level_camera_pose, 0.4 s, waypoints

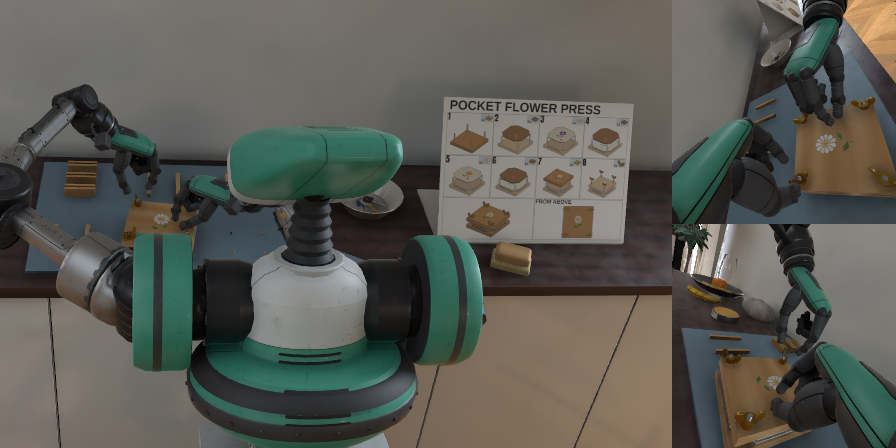R -160 1113 1453, -50 87 1, -71 -42 56, 0, tips 16 37 124, 16 58 125, 6 44 75, -10 40 66, -22 39 59. L -251 1083 1510, 3 100 -1, -89 2 -46, 15, tips 15 -26 125, 15 -68 125, 6 -44 74, -10 -40 66, -21 -39 60. Base. Camera 1184, 7 60 80, 99 -12 0
R460778613450587501429458556000t500500500i500500500m500500500r500500500l500500500 L437771627503600499411502454015t500500500i500500500m500500500r500500500l500500500 B500500500

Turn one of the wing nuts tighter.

R460781614451587501428459557020t493479503 L437771628506600500429504429014t500500499i501500500r500500501l500499500
